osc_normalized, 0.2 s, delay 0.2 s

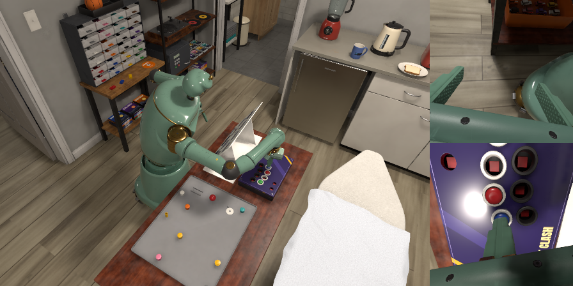R 653 -211 799, 0 0 -100, -97 22 0, 0. L 209 352 558, 49 -42 -77, -65 -76 0, 110. Base. Camera 403 -1207 1930, -4 71 -71, 100 8 3

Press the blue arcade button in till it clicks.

[0.003, 0.000, -0.041, 0.000, 0.000, 0.000, 1.00, 0.000, 0.000, 0.000, 0.000, 0.000, 0.000, -1.00, 0.000, 0.000, 0.000]
